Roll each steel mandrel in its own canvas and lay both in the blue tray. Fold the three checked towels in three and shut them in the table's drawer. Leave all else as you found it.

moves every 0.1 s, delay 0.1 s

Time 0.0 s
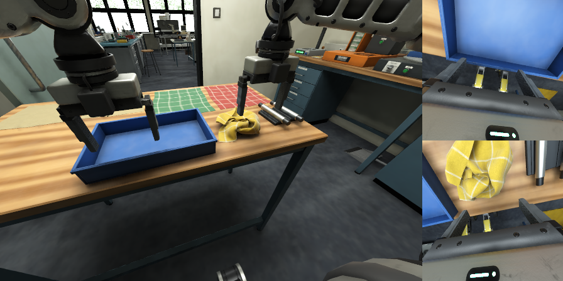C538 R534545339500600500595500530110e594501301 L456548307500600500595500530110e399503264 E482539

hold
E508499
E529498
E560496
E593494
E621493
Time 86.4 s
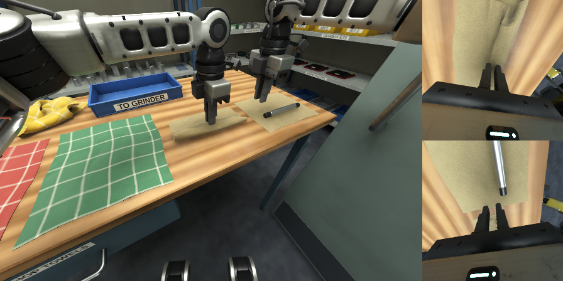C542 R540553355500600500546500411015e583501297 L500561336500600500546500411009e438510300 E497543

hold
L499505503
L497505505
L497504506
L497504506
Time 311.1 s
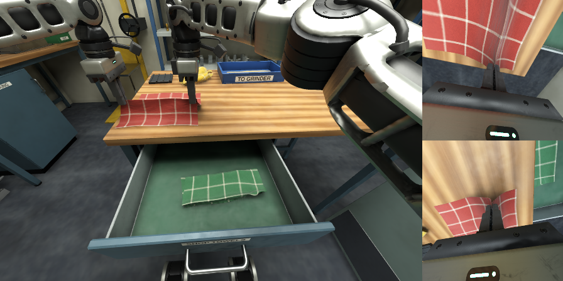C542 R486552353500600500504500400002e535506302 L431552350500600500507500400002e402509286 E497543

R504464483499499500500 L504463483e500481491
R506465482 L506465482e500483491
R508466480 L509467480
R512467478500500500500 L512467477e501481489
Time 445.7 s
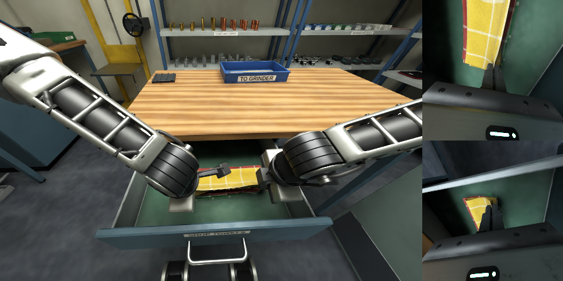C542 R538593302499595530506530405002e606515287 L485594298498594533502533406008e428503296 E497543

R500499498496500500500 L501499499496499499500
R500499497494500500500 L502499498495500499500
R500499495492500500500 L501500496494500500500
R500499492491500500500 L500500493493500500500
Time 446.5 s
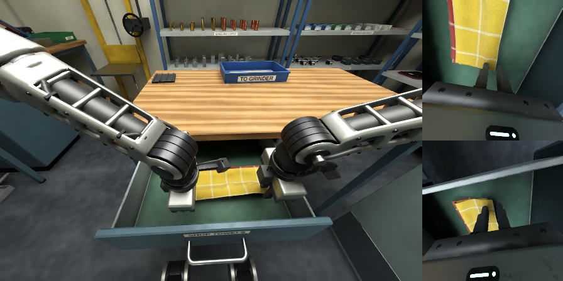C542 R538593296499600508506508401018e606513286 L486594293499599513503513401019e424503295 E497543

R500492494494500500500 L499492495493500500500
R500486497495501500500 L499486497494499500500
R500480499496501500500 L499480499495499500500
R502477499497501500497e503488492 L497477499496499499497
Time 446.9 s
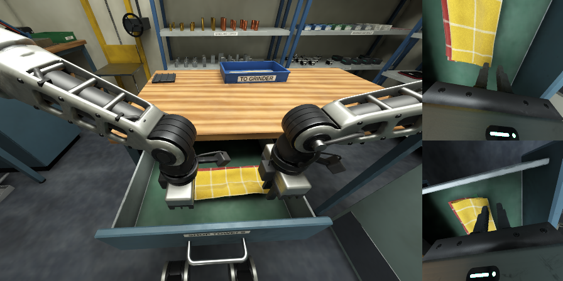C542 R538588295500600500506500400018e607512285 L486589291500600504504504400019e422503294 E497543

R503475501 L493476501
R505474503500500500497 L488475503499500500497
R506474505501500500500 L483474505499500500500
R508476506 L480475505
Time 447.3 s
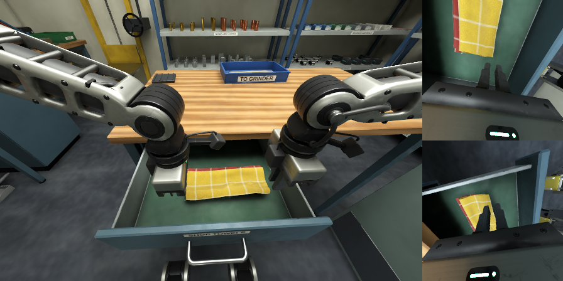C542 R540577295499600499505499400013e609508281 L482579292500600501505501400013e415500290 E497543

R507481505501500500500 L482481504499500501500
R505486504 L487487503499500501500
R503493502 L494493503
R501498501500500499503 L498498501500500500503
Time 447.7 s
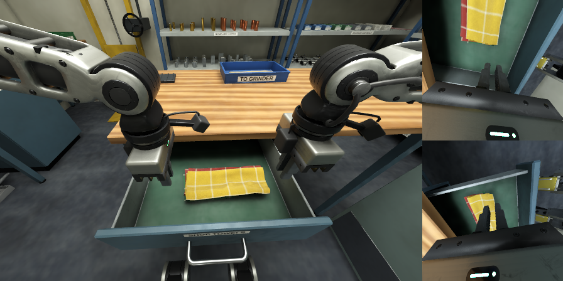C542 R543570297499600500505500400013e612506277 L475571294500600500505500400013e406498283 E497543

hold
R500500500500500500495 L500500500500500500495
hold
hold
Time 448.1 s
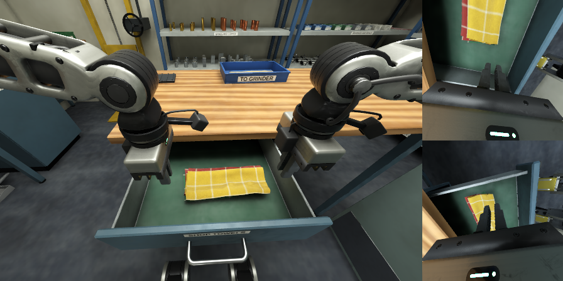C542 R543570297500600500505500400010e612506277 L475571294500600500505500400011e406498283 E497543

hold
R500499500 L501500494498500500500e502497499
R502497501500500500507 L502499487495500500497
R504494501 L503498478491500500500
R505491502500500500508 L504498470488500499495
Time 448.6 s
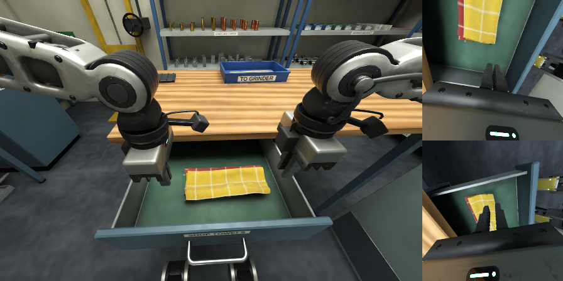C542 R543568297500600500505500400017e612506276 L476570290500600495505495400005e406498283 E497543

R506488502 L505498464486500499500
R506487502500500500510 L505497462485500499500e503502503
R508486502 L505497463486500500500
R508485502500500500509 L505498466487500500500
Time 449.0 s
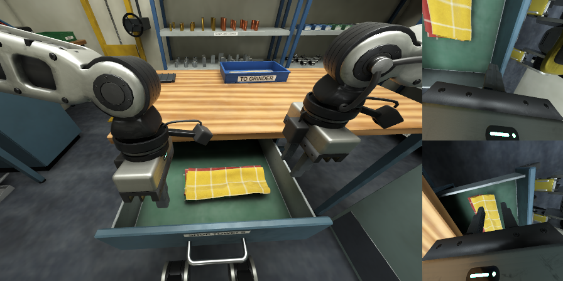C542 R546563298499600500505500400035e614506273 L478569275501597475505475403000e407499285 E497543

R508484503e503495491 L506501468488500499500
R508484502500500500508 L505505470489500499500
R508485502 L505509475491500499500
R508486502500500499505 L505512481493500500500
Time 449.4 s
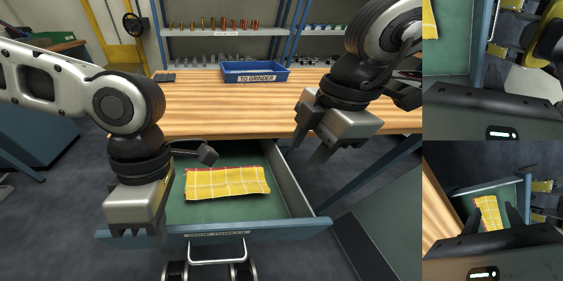C542 R549556299499600501505501400052e616504269 L480570261502591459504459409000e409503288 E497543

R507488502 L504517491496500500500e508506508
R505490502 L503521498e507508508
R504493502 L502521501e505510507
R503496501 L501518502e505509506
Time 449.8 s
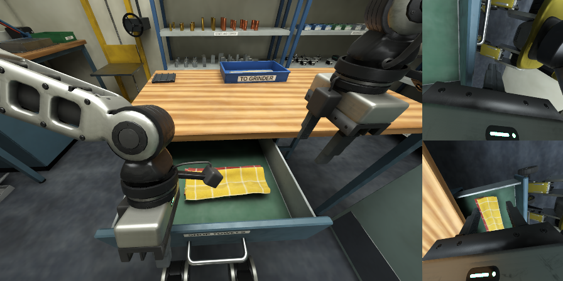C542 R552552300500600501505501400057e616504268 L481577258502589455504454411000e412505291 E497543

R501498500 L501510501
R500499500500500500503
L500501500
hold
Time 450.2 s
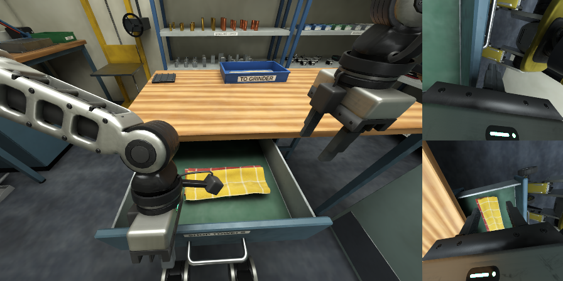C542 R553551300500600501505501400061e617504268 L482582258502589455504454411000e414508292 E497543

hold
hold
L500500503502500500500
L500500507504500500500
L500500511506500500500
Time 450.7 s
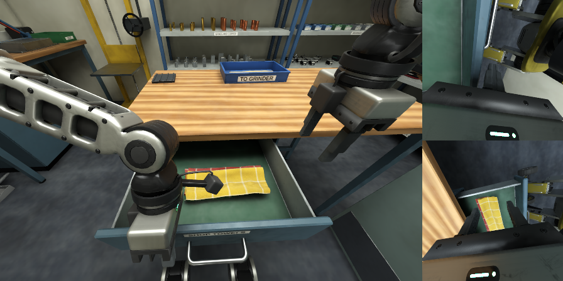C542 R553551300500600501505501400060e617504268 L482582259502590456504456410000e414508292 E497543

L500501515508500500500
L500502519511500501500
L500502524513500501500
L501502527514500500500e504486495
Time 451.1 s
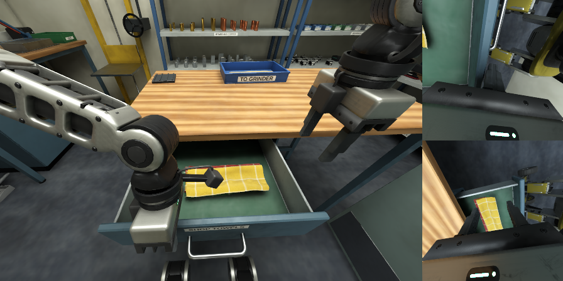C542 R553551300500600501505501400060e617504268 L482583265501595469505469405000e414505292 E497543

L501502528515500500500
L501501528515500500500
L501501527514500500500
L501501526513500501500
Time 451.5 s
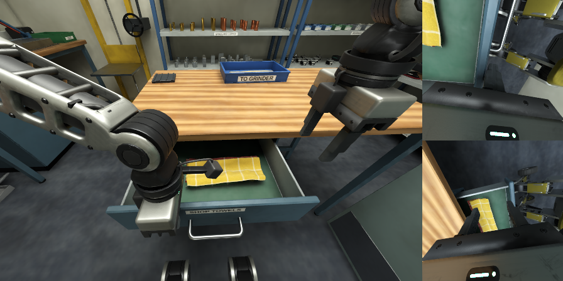C542 R553550300500600501505501400060e617504268 L481583275501599488505488401000e416499290 E497543

L501501525513500501500
L501501525514500500500
L501501525515500500500e508489497
L500501526515500501500e510489498
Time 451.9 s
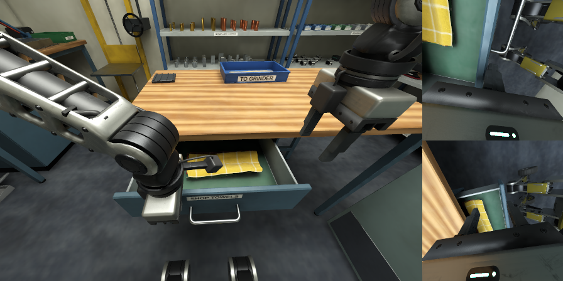C542 R553550300500600501505501400060e617504268 L481584284500600508505508400000e418496289 E497543

L500502526515500501500e510492500
L500502526514500500500e509495501
L501502525514500500500e509497502
L501502524513500500500e509499502
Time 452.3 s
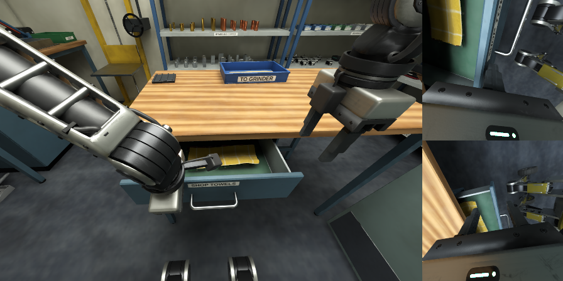C542 R553551300500600501505501400060e617504268 L480585295498595530505530405000e423492289 E497543

L500502524513500500500
L500503524512500501500
L500503524512500501500
L500503525511500500500
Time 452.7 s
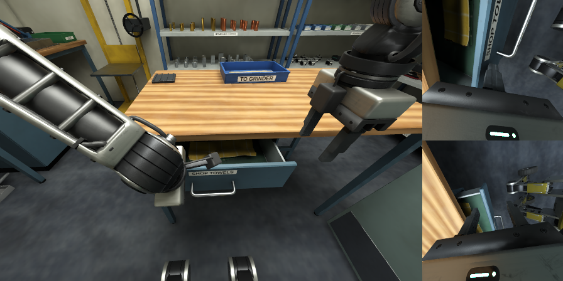C542 R553551300500600501505501400060e617504268 L480585302497590544505544410000e425492289 E497543

L500503526511500500500
L500503526511500500500
L500503525511500501500
L500503524510500501500
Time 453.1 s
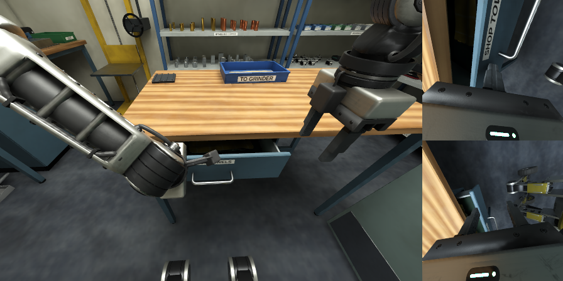C542 R553551300500600501505501400060e617504268 L480586311497581558504558419000e427494291 E497543

L500503522509500500500
L500503520508501500500
L500503517507500500500e506504504
L500503513505500500500
